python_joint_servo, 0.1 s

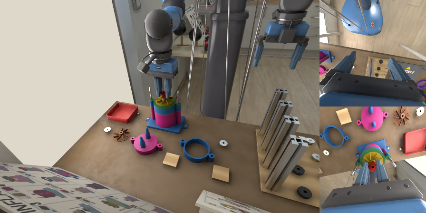R joints -10 -10 108 0 -97 -167, 368 -167 146, 0 0 -100, -6 -100 0, 23. L joints -19 -35 137 0 -102 19, 212 171 215, 0 0 -100, 0 100 0, 94. Torso joints 824. Base. Camera 830 22 462, -73 -33 -60, -36 93 -8
right.servo_j([-0.167, -0.179, 1.882, -0.001, -1.700, -2.918])
right.gripper.move(0.023)
left.servo_j([-0.325, -0.614, 2.391, 0.000, -1.777, 0.325])
left.gripper.move(0.094)
torso.move(0.824)
base.move(0.000, 0.000, 0.000)

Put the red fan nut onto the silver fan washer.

right.servo_j([-0.168, -0.179, 1.881, -0.002, -1.700, -2.608])
right.gripper.move(0.020)
